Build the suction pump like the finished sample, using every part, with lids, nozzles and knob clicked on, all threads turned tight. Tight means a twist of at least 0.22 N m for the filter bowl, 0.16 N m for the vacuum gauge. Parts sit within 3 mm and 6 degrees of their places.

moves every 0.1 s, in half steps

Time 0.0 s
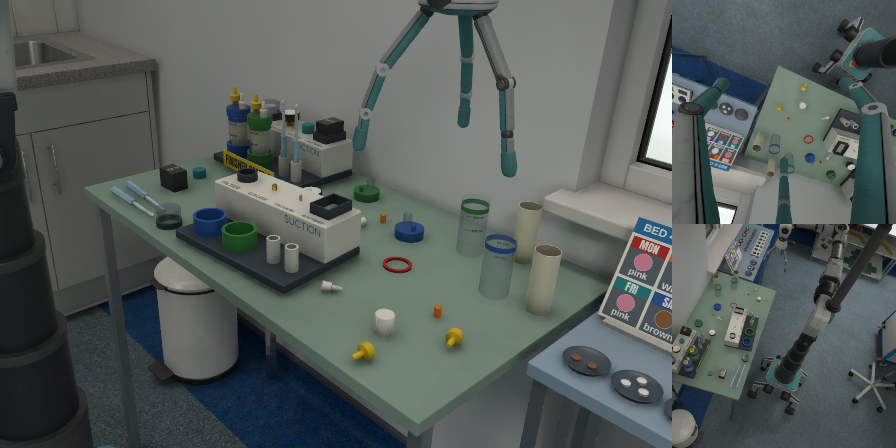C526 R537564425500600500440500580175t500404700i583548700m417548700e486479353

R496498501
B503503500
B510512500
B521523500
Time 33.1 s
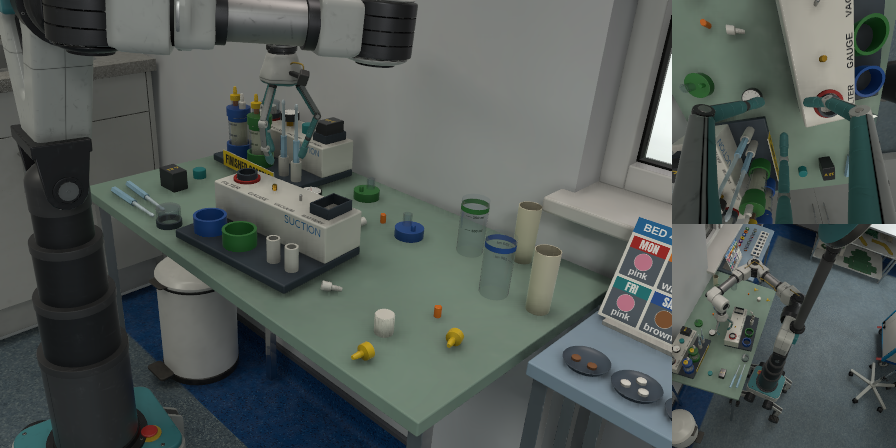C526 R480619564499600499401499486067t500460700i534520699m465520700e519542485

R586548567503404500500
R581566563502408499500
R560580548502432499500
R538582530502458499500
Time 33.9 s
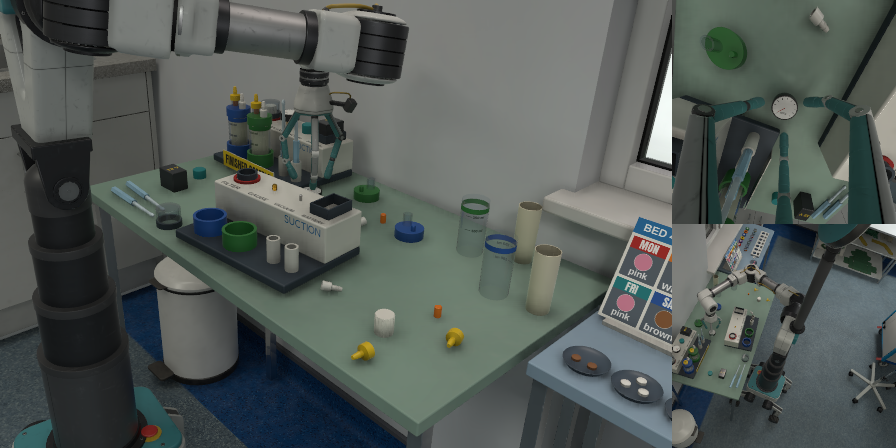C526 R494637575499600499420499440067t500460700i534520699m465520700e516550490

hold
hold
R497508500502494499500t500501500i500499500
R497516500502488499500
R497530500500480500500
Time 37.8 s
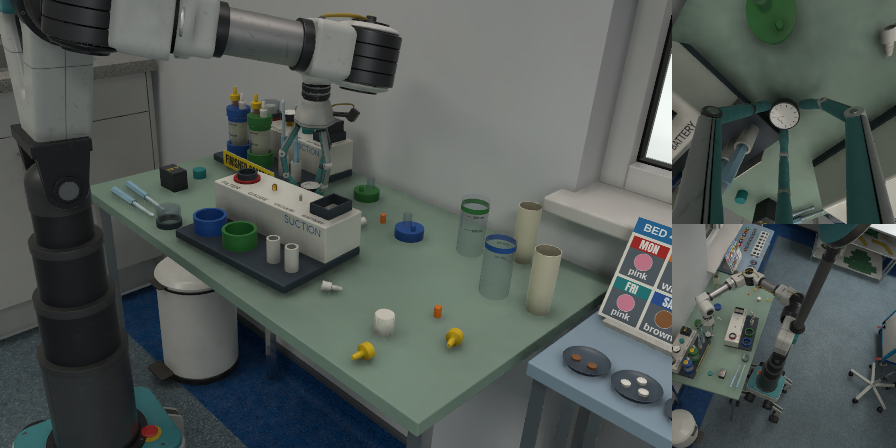C526 R493645582496600504453502412048t500471700i528516700m474515700e514554494

Rt500506500i496497500m505497500
Rt500501500i496497500m501499500
Rt500506498i493496498m507496498
Rt500511496i487493496m514492495
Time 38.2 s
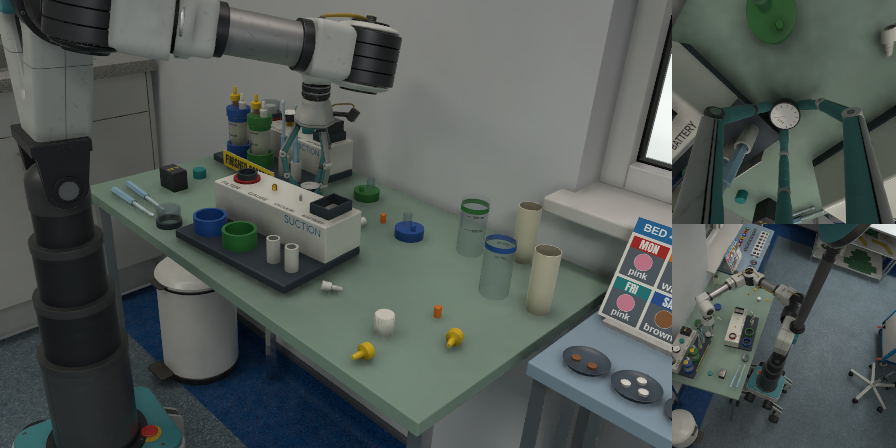C526 R493645582496600504453502412044t500473700i526515700m475514700e514554494

Rt500515496i484491495m518490494
Rt500515496i482489494m519488494
Rt500514496m518488494
hold
hold
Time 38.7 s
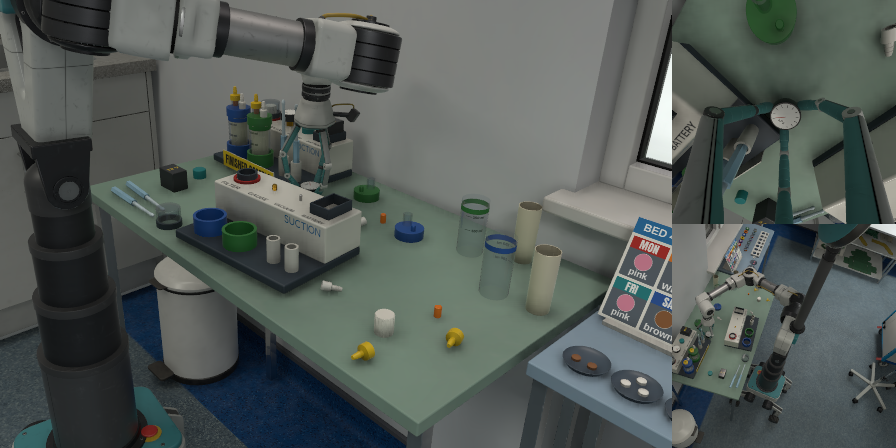C526 R493645582496600504453502412042t500475699i525515699m476514699e514554494

R499466498
R498434494500496500500
R496400481500480500500
R489386464499458498500
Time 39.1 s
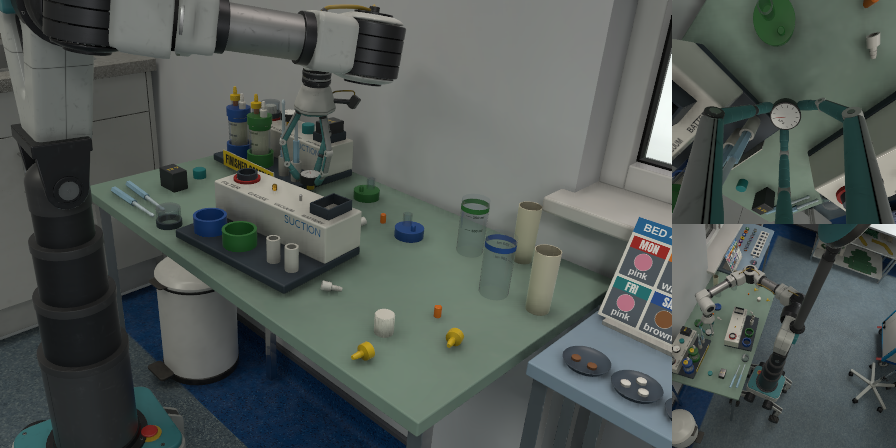C526 R493635581496600504457502410042t500475699i525515699m476514699e515551493

R481396445499436498500
R474414431499422498500
R468438420499414498500
R465454415499412498500
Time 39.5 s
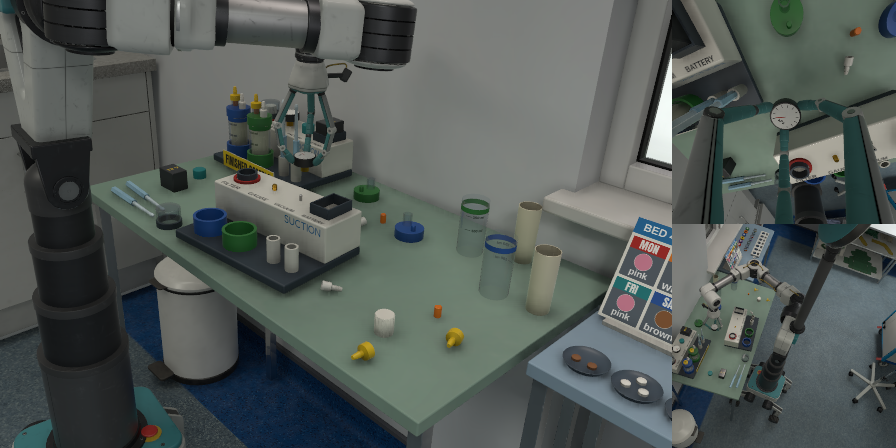C526 R489623570496600502496502400042t500475699i525515699m476514699e518543485

R464464413499410498500e514474436
R464468413497410500500
R464470413498410501500
R461468413497410502500i481490494
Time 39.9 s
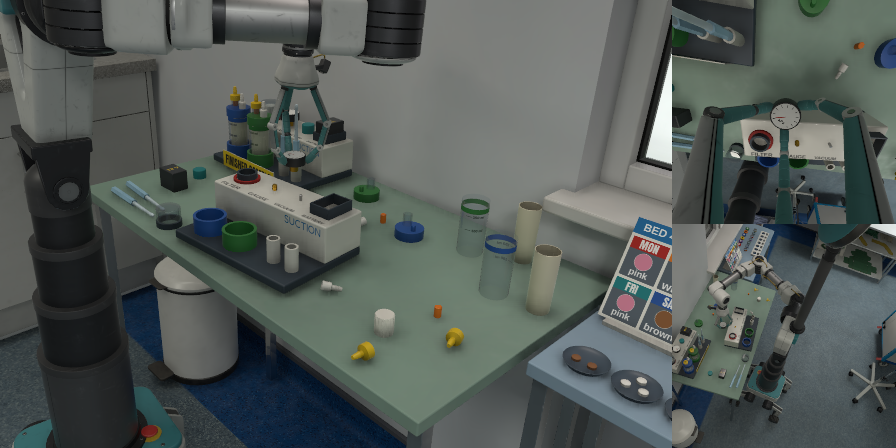C526 R484618556496600500542502409042t500475699i525515699m476514699e520540476

R460468408498410504500
R459468406497414502500
R465482417500428503500
R470498433498446501500
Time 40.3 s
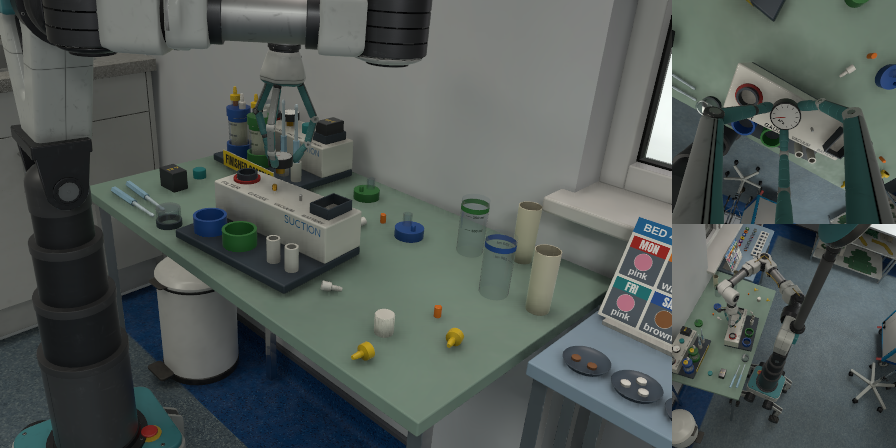C526 R479614543495600498577502436042t500475699i525515699m476514699e521538466

R479508456498466501500
R487508475498480501500
hold
R495500496
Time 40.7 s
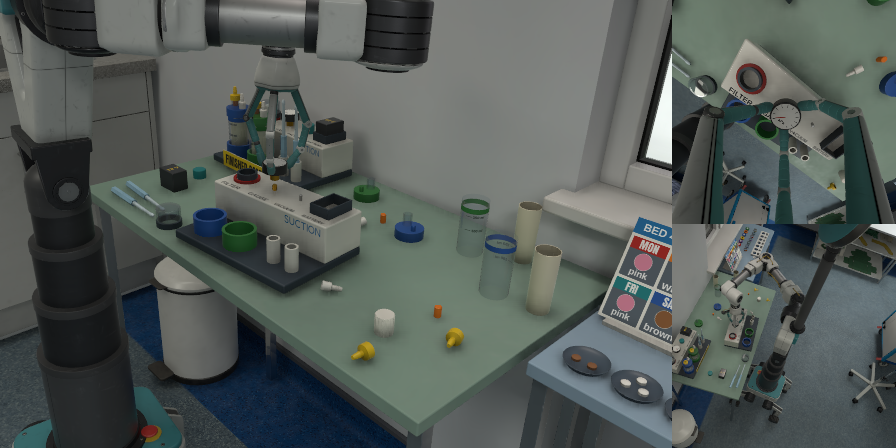C526 R477615538495600497584502446042t500475699i525515699m476514699e521539462

hold
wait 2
R498500501
R498504501t500513497i482489494m519490494
R498508501
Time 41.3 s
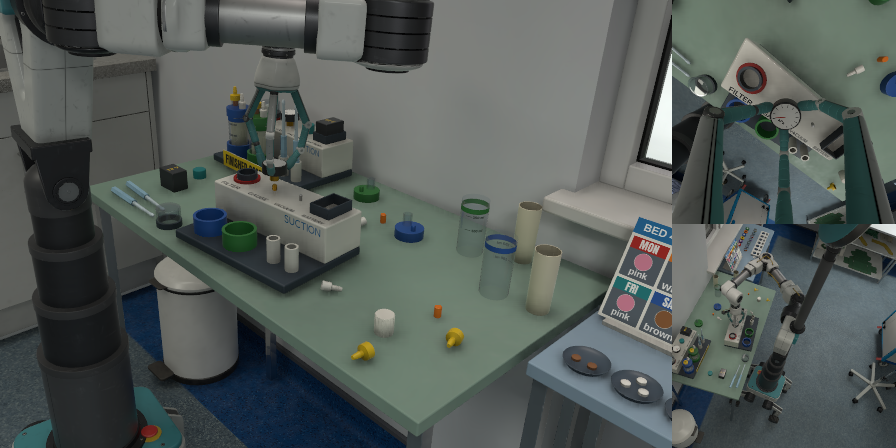C526 R477616538495600496584502446042t500475699i525515699m476514699e521539462

R497510502
R497510502500502500500
R497512502
R497512500
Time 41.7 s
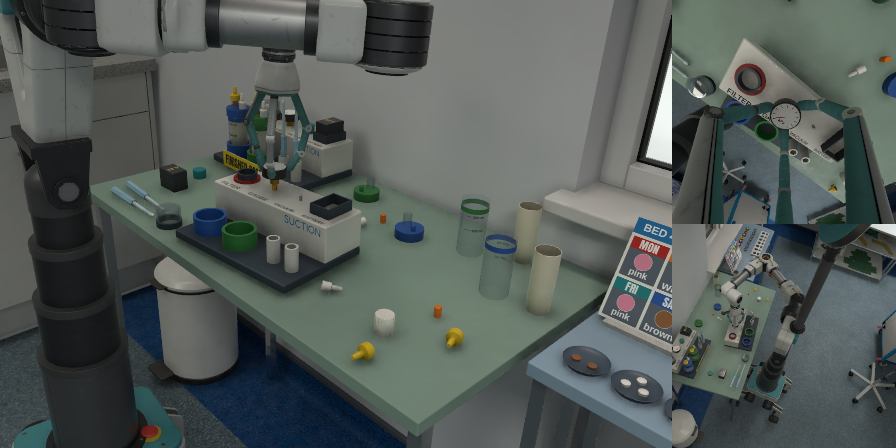C526 R477618538495600496584502445042t500475699i525515699m477515699e521540463

R497512500
R497510500
R497510500
R498508501
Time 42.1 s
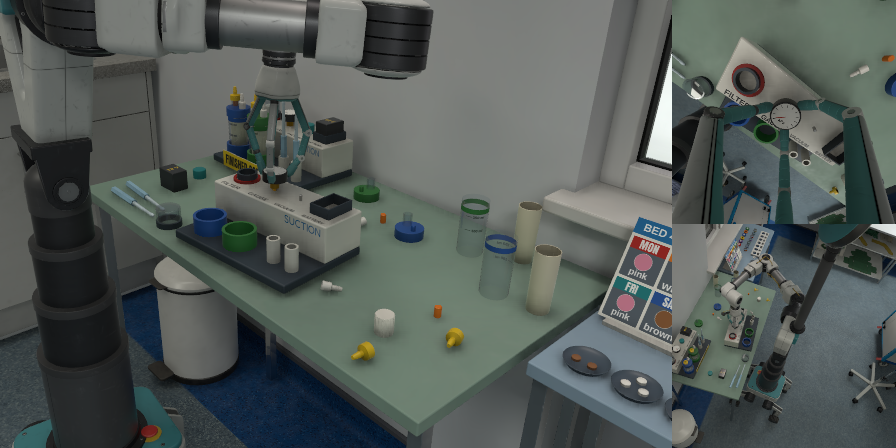C526 R477620538495600496583502445042t500475699i525515699m477515699e521541462

hold
hold
R498504501500528500500e499498491
R498504501500560500500
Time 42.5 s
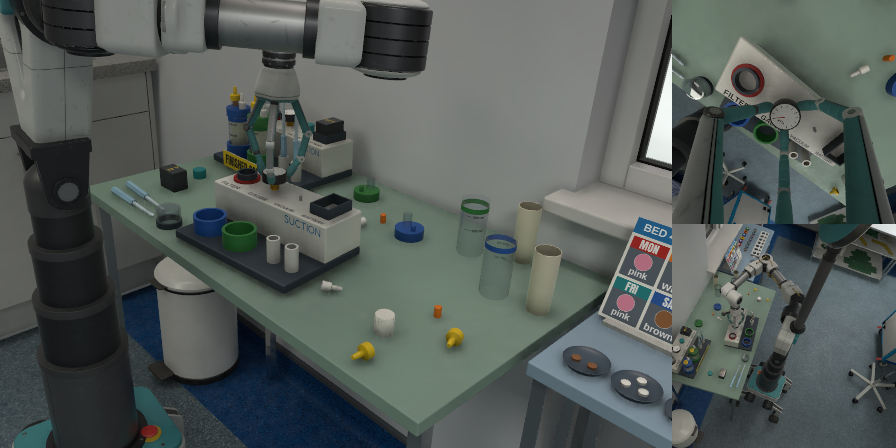C526 R477620538495600496582502443042t500475699i525515699m476514699e521541462

R498504501500600500500
R500506500500630500500
R500506500500650500500
R500504500500658500500e498506470
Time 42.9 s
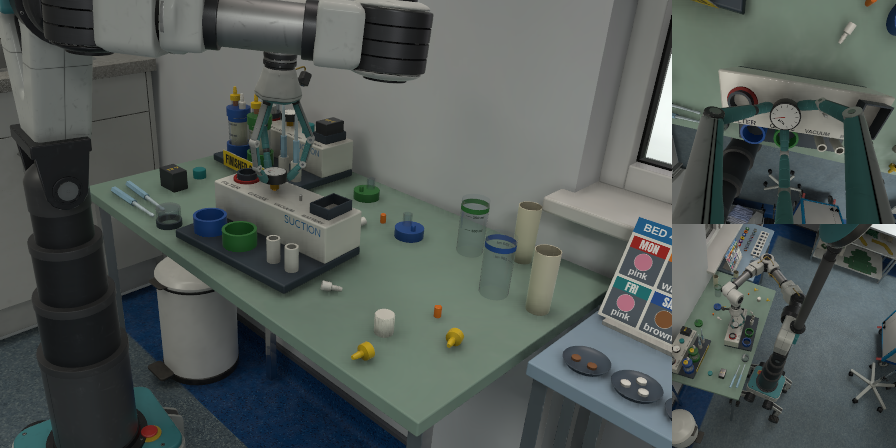C526 R477620538494600500537502407042t500475699i525515699m477515699e521542460

R499504498500662500500i481491495m518488495
R499504498498662501500
R498504497498664501500
R496506498498664501500e498508490
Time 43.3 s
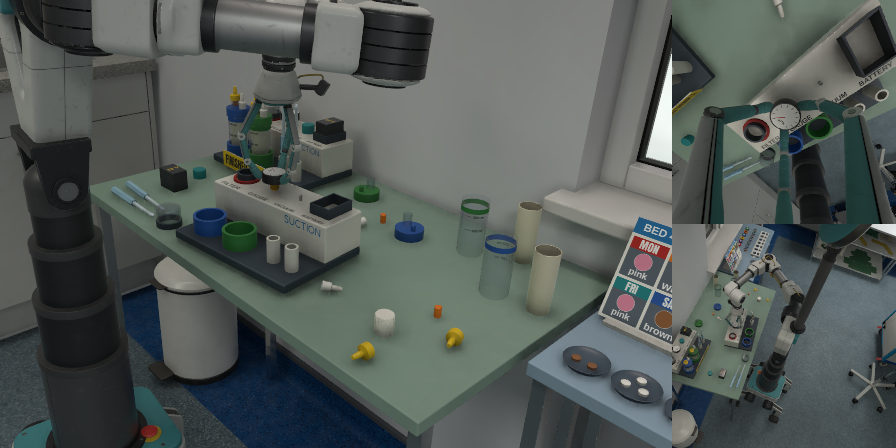C526 R477620538495600504465502407042t500475699i525515699m476514699e521542457

R496504498499664498500
R496504498499664498500
R494504499500664500500
R493504497500664500500e501512504
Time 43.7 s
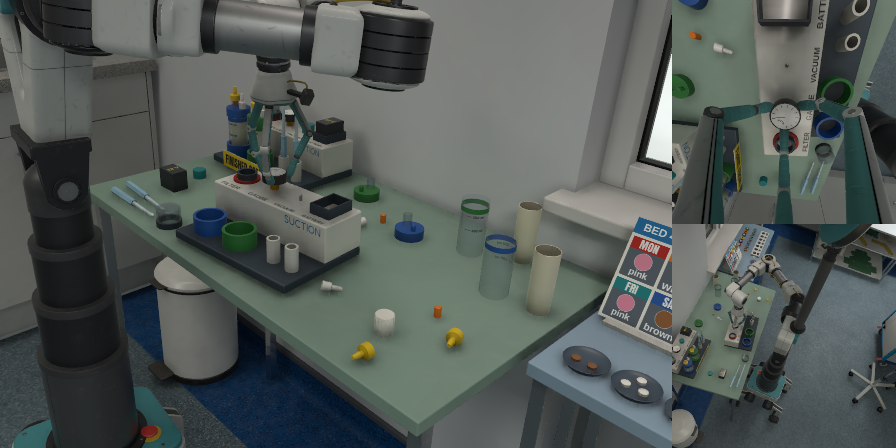C526 R478620538501600506403502476042t500475699i525515699m476514699e521543457

R494506499500664500500
R493504500500660500500
R493504500500644500500
R493504500500620500500e499512513
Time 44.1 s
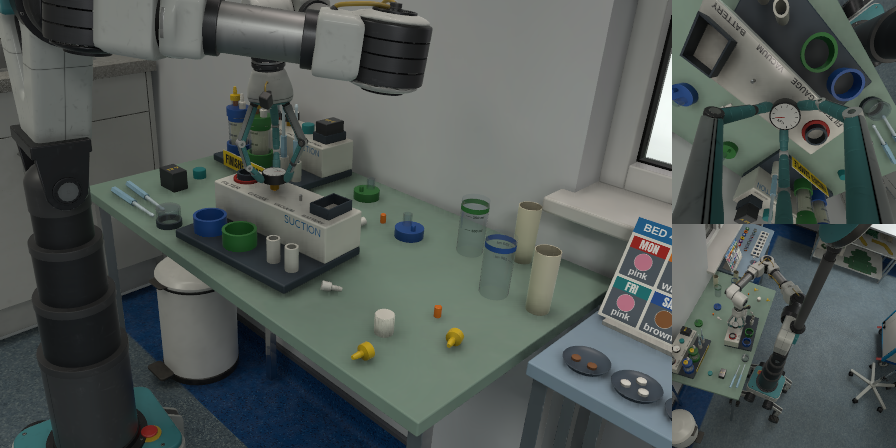C526 R478620538505600504417502556042t500474699i525515699m476514699e521545460

R494504502498582501500
hold
Ri482490495m519490494
R496504501500508500500
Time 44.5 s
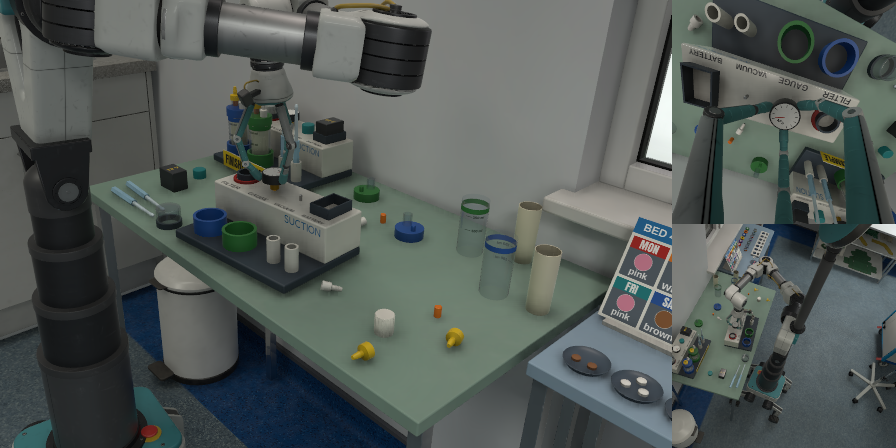C526 R478620538505600502441502581042t500474699i525514699m476513699e521546462

hold
hold
hold
R498498501
hold
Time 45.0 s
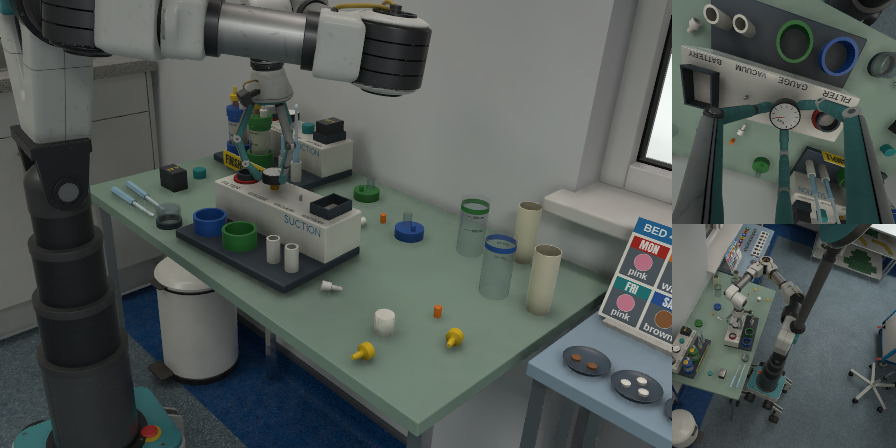C526 R478620538506600502443502582042t500474699i525514699m477514699e521546462

hold
hold
R497498500
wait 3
Rt500513497i482492495m516489495
Rt500506499i491496498m508495498
Rt500499500i501500500m500500501
Ri501500500m499501500
Rt500498500i501501500m499501500
Rt500498500i501501500m499501499
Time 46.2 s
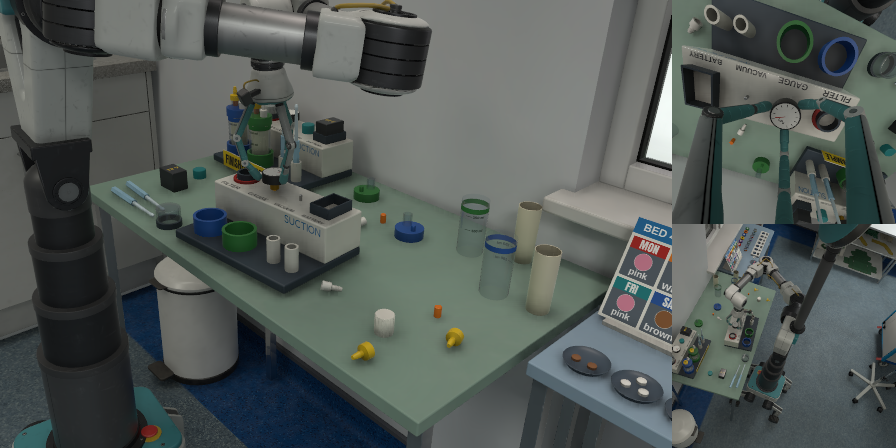C526 R478620538505600502443502582046t500472700i527516699m475515700e521546462

Rt500497500i503501500m498501500
Rt500494500i505503500m495502500
Rt500494500i504502500
Ri501501500
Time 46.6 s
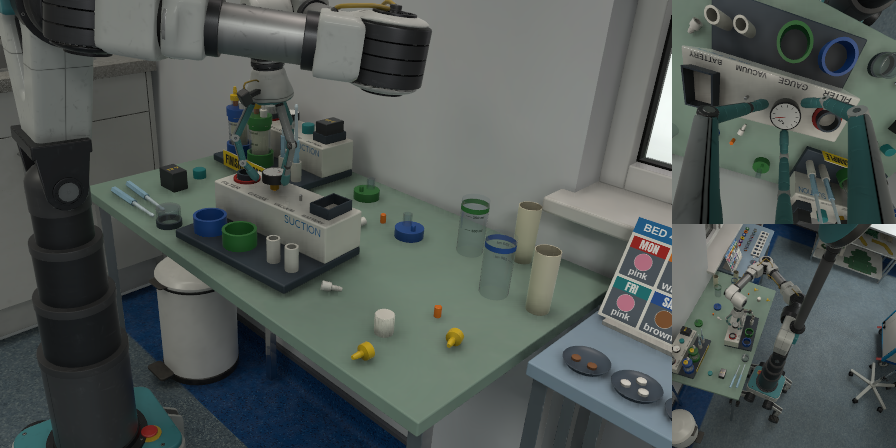C526 R478620537505600502443502582057t500466700i532518699m470517700e521546462

Ri499500500
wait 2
R497500502499482498500
R494504502497456500500
R494504502494418499500
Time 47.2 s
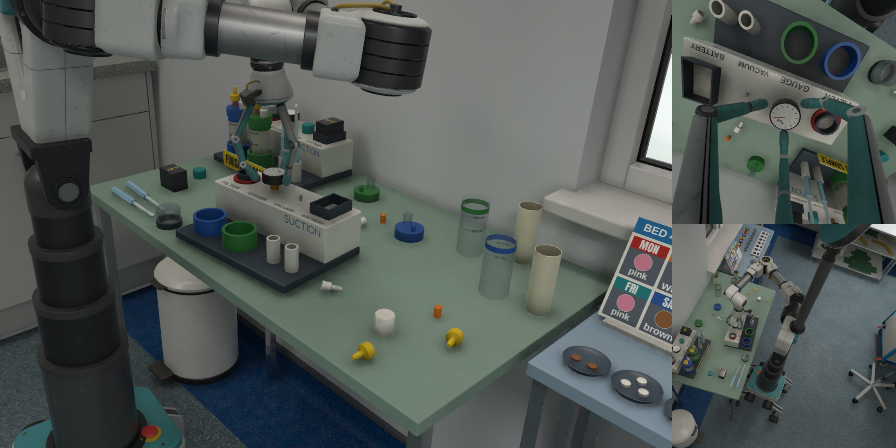C526 R478621538506600502434502575057t500465700i531518699m470517700e521546462

R496502501493386500500
R496498501493362500500e501484494
R498496501493350500500
R498496501494346499500
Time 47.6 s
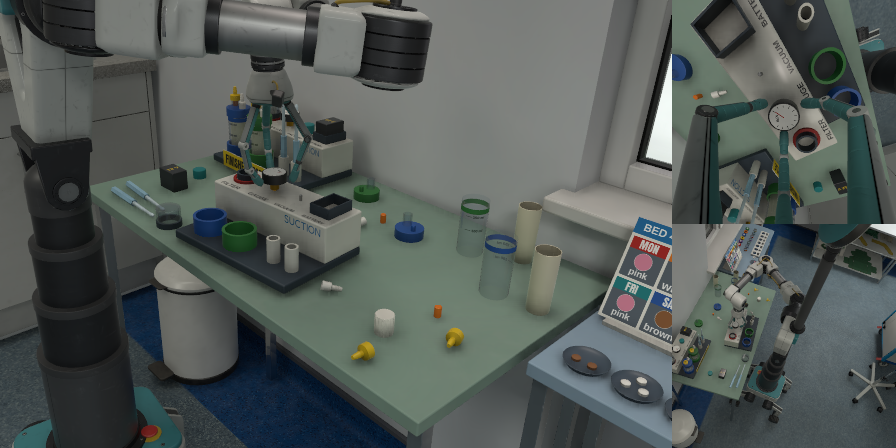C526 R478621538504600501401504513057t500465700i531518699m470517700e521544462

R498496501493344497500
R496496501494344499500e501482492
R496496501493342500500
R497496502493342500500
